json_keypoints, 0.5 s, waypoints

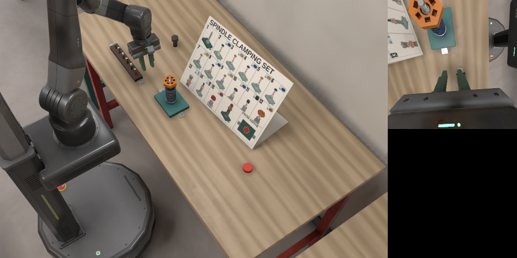R 410 71 966, -1 -11 -99, -100 7 0, 24. Base. Camera -72 -977 2249, 30 46 -83, 83 -55 0
{"arm": {"points": [410.9, 83.8, 1084.9, 432.4, 69.3, 965.7, 388.2, 72.4, 965.6]}, "base": [0.0, 0.0, 0.000]}

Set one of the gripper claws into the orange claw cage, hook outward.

{"arm": {"points": [383.1, 147.8, 1045.3, 405.7, 147.1, 925.4, 361.3, 147.3, 925.3]}, "base": [0.0, 0.1, 0.000]}
